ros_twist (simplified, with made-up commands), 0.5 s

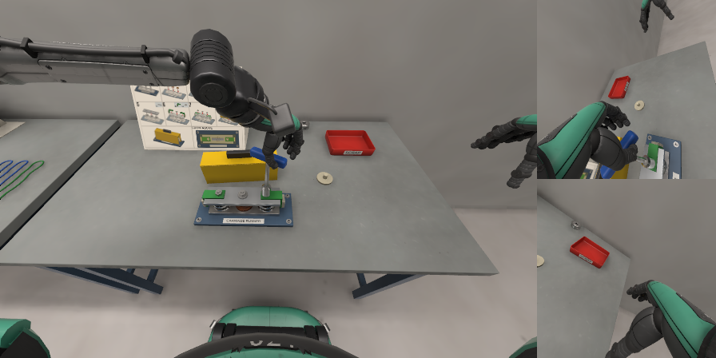R 427 -479 1021, 1 0 -100, 99 -14 1, 96, tips 15 -12 123, 21 106 124, 4 106 125, -13 107 122, -28 104 102. L 425 -19 1020, 0 -1 -100, -66 76 -1, 39, tips 16 -27 123, 21 -78 125, 4 -84 125, -13 -87 122, -27 -88 109. Base. Camera 138 2 1290, 65 2 -76, 2 -100 0

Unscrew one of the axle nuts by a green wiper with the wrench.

right_twist: {linear: {x: 0.000, y: 0.000, z: 0.000}, angular: {x: 0.00, y: 0.00, z: 0.00}}
right_gripper: {position: 0.096}
right_thumb: {thumb_x: 0.000, thumb_y: 0.000, thumb_z: 0.000}
right_index: {index_x: 0.000, index_y: 0.000, index_z: 0.000}
right_middle: {middle_x: 0.000, middle_y: 0.000, middle_z: 0.000}
right_ring: {ring_x: 0.000, ring_y: 0.000, ring_z: 0.000}
right_little: {little_x: 0.000, little_y: 0.000, little_z: 0.000}
left_twist: {linear: {x: -0.009, y: 0.002, z: -0.002}, angular: {x: 0.00, y: 0.00, z: -0.11}}
left_gripper: {position: 0.048}
left_thumb: {thumb_x: -0.002, thumb_y: 0.010, thumb_z: 0.002}
left_index: {index_x: 0.000, index_y: 0.002, index_z: -0.001}
left_middle: {middle_x: 0.000, middle_y: 0.009, middle_z: 0.000}
left_ring: {ring_x: 0.000, ring_y: 0.011, ring_z: 0.000}
left_little: {little_x: 0.000, little_y: 0.010, little_z: 0.000}
cmd_vel: {linear: {x: 0.000, y: 0.000}, angular: {z: 0.000}}
